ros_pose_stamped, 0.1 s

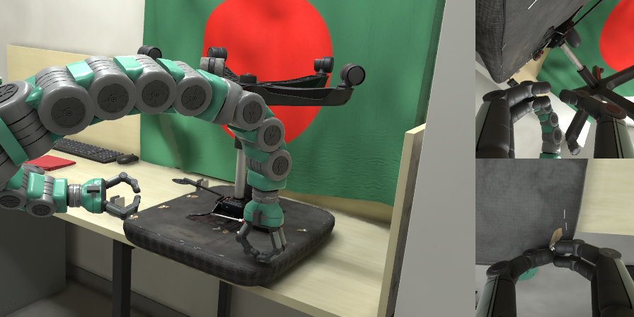R 647 -587 71, 0 0 -100, -7 -100 0, 0, tips 0 -10 127, 12 7 129, -12 5 129. L 680 -235 152, 58 -82 1, 58 42 70, 11, tips 0 15 130, 12 -13 131, -12 -14 131. Camera -406 -931 591, 90 36 -25, 38 -92 7
right_pose: {position: {x: 0.6468, y: -0.5866, z: 0.0712}, orientation: {x: 0.999, y: -0.033, z: 0.002, w: 0.001}}
right_gripper: {position: 0.0000}
right_thumb: {thumb_x: 0.0000, thumb_y: -0.0099, thumb_z: 0.1273}
right_index: {index_x: 0.0115, index_y: 0.0075, index_z: 0.1288}
right_middle: {middle_x: -0.0115, middle_y: 0.0045, middle_z: 0.1288}
left_pose: {position: {x: 0.6804, y: -0.2353, z: 0.1524}, orientation: {x: 0.536, y: 0.458, z: -0.065, w: 0.706}}
left_gripper: {position: 0.0110}
left_thumb: {thumb_x: 0.0000, thumb_y: 0.0147, thumb_z: 0.1297}
left_index: {index_x: 0.0115, index_y: -0.0133, index_z: 0.1305}
left_middle: {middle_x: -0.0115, middle_y: -0.0135, middle_z: 0.1310}

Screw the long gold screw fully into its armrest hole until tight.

right_pose: {position: {x: 0.6460, y: -0.5836, z: 0.0672}, orientation: {x: 0.956, y: -0.294, z: 0.001, w: -0.001}}
right_thumb: {thumb_x: 0.0000, thumb_y: -0.0088, thumb_z: 0.1273}
right_index: {index_x: 0.0115, index_y: 0.0059, index_z: 0.1290}
right_middle: {middle_x: -0.0115, middle_y: 0.0039, middle_z: 0.1287}
left_pose: {position: {x: 0.6805, y: -0.2353, z: 0.1523}, orientation: {x: 0.536, y: 0.458, z: -0.064, w: 0.706}}
left_gripper: {position: 0.0109}
left_thumb: {thumb_x: 0.0000, thumb_y: 0.0148, thumb_z: 0.1297}
left_index: {index_x: 0.0115, index_y: -0.0136, index_z: 0.1307}
left_middle: {middle_x: -0.0115, middle_y: -0.0136, middle_z: 0.1309}
